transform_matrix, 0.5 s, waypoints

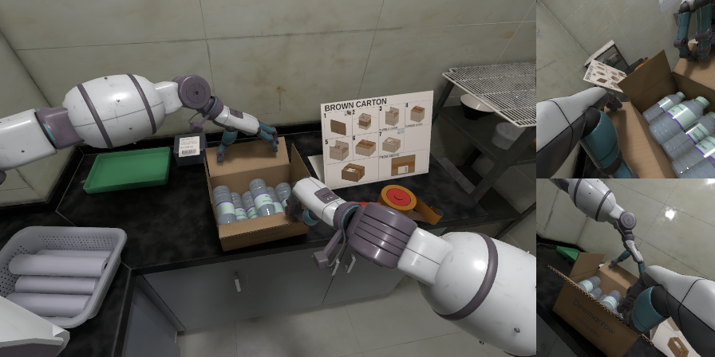R 542 100 186, 24 33 -91, 64 65 40, 0, tips 18 57 148, 34 64 156, 4 68 155. L 713 303 178, 6 -4 -100, -56 83 -7, 119, tips 23 27 144, 30 -142 145, 10 -143 147. Base. Head 20 46. Camera 156 27 701, 65 24 -72, 35 -94 0
right matrix: -0.729 0.640 0.241 0.542 0.682 0.653 0.329 0.100 0.054 0.404 -0.913 0.186; gripper: 0.000; thumb: 0.018 0.057 0.148; index: 0.034 0.064 0.156; middle: 0.004 0.068 0.155
left matrix: -0.828 -0.557 0.063 0.713 -0.560 0.828 -0.042 0.303 -0.029 -0.070 -0.997 0.178; gripper: 0.119; thumb: 0.023 0.027 0.144; index: 0.030 -0.142 0.145; middle: 0.010 -0.143 0.147
base: 0.000 0.000 0.000
head: 0.358 0.799

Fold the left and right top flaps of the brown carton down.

right matrix: -0.729 0.632 0.263 0.538 0.683 0.646 0.342 0.097 0.046 0.429 -0.902 0.178; thumb: 0.021 0.071 0.142; index: 0.032 0.051 0.150; middle: 0.005 0.060 0.151
left matrix: -0.818 -0.572 0.064 0.720 -0.574 0.818 -0.033 0.309 -0.033 -0.064 -0.997 0.170; thumb: 0.021 0.024 0.145; index: 0.030 -0.141 0.146; middle: 0.004 -0.144 0.146
